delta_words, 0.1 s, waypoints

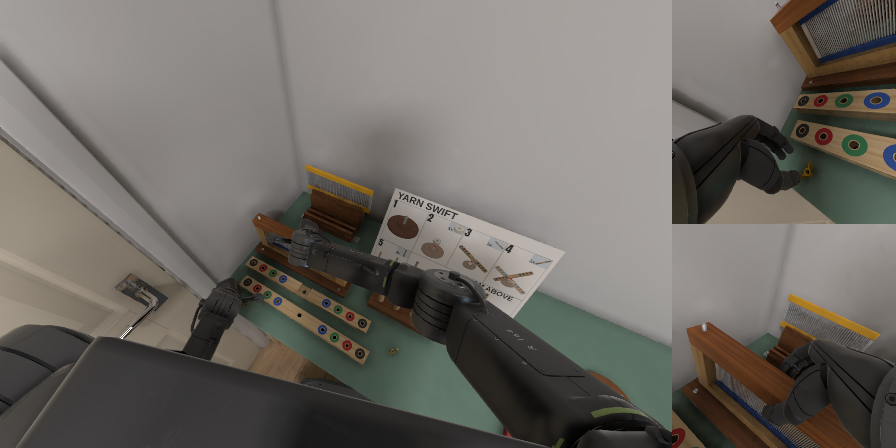R -109 633 407, -36 92 17, 32 -5 95, 47, tips 13 9 105, 18 69 105, 3 69 106, -10 69 102, -23 70 92. L -284 732 266, 0 100 0, 48 0 -88, 22, tips 12 -22 105, 20 -56 106, 6 -57 105, -8 -34 55, -18 -33 50. Base. Head 12 54. Camera 784, 0 81 59, 100 0 0

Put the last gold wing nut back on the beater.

R right 1 up 14 near 1 close 1t500500500i500500500m501500500r500500500l500500500 L left 1t500500500i500500500r500500499l501500499 B500501500
